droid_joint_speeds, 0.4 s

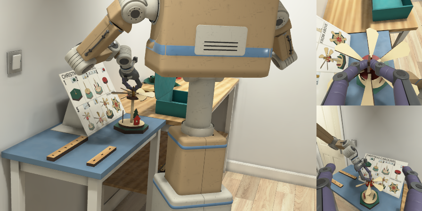R joints 32 38 -14 103 -65 26 139, 399 -113 1252, 12 99 -7, 99 -12 -2, 126, tips 0 -74 146, 0 74 147. L joints 27 36 -45 110 -44 -48 155, 438 147 999, 56 -36 -75, -60 -80 -6, 0, tips 0 7 145, 0 -6 146. Torso joints 680. Base. Camera -1459 659 1467, 91 -31 -27, -30 -95 7

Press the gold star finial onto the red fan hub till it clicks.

[-0.01, 0.00, 0.01, 0.02, 0.00, 0.00, 0.01, 0.00, 0.000, 0.000, 0.000, 0.000, 0.000, 0.000, 0.07, 0.00, 0.06, 0.09, -0.23, -0.04, 0.20, 1.00, 0.000, 0.000, 0.000, 0.000, 0.000, 0.000, 0.000, 0.000, 0.000, 0.000]
